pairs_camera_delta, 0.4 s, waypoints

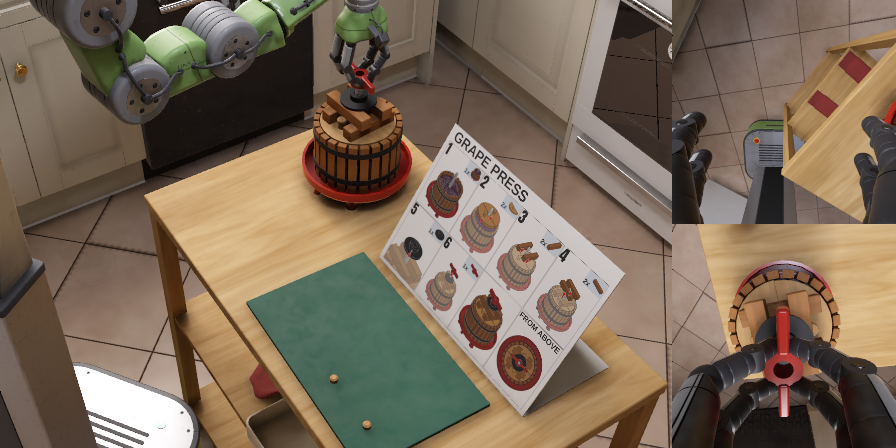R 45 -282 1793, -1 71 71, -88 32 -34, 5, tips 19 -11 146, 18 10 147, -18 12 146, -18 -12 146. L -275 -447 1924, -1 71 71, 92 28 -26, 126, tips 18 74 147, 18 -74 147, -18 -74 147, -18 74 147. Base. Camera 1328, 1 -71 -71

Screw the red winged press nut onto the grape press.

R: position x=+0 y=+4 z=+4 grip=-5 thumb thumb_x=-1 thumb_y=+13 thumb_z=-6 index index_x=+0 index_y=-18 index_z=-9 middle middle_x=+1 middle_y=-12 middle_z=-5 ring ring_x=+1 ring_y=+12 ring_z=-5 | L: position x=-1 y=+0 z=-1 rotation rx=+0.1 ry=+0.1 rz=-0.1 | base forward=+0 left=+0 turn_left=+0.0
